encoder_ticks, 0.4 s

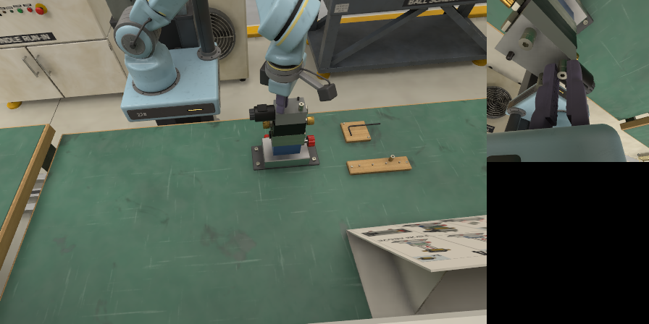R joints -84 47 -72 88 18 93 98, 444 372 217, 0 1 -100, 88 -48 -1, 9. Torso joints 472. Base. Camera 873 287 654, -56 -1 -83, 6 100 -5
1092,2585,1230,3054,2253,3109,3168,9,472,0,0,2048

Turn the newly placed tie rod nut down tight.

1061,2677,1092,3067,2313,3220,3519,0,472,0,0,2048
